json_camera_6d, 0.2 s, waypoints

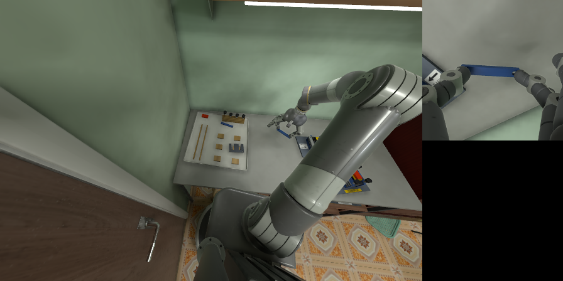R 466 -62 889, 0 53 85, -70 -60 38, 67, tips 0 -46 176, 30 95 176, 0 44 178, -30 95 176. Base. Camera 835, 0 -53 -85
{"arm": {"position": [0.466, -0.062, 0.889], "rotation": [-0.713, 0.593, -0.374, -0.701, -0.605, 0.377], "gripper": 0.067, "thumb": [0.000, -0.046, 0.176], "index": [0.030, 0.095, 0.176], "middle": [0.000, 0.044, 0.178], "ring": [-0.030, 0.095, 0.176]}, "base": [0.000, 0.000, 0.000]}

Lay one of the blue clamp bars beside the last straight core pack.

{"arm": {"position": [0.528, -0.047, 0.879], "rotation": [-0.878, 0.407, -0.250, -0.478, -0.742, 0.470], "gripper": 0.052, "thumb": [0.000, -0.027, 0.172], "index": [0.030, 0.095, 0.176], "middle": [0.000, 0.016, 0.171], "ring": [-0.030, 0.095, 0.176]}, "base": [0.000, 0.000, 0.000]}
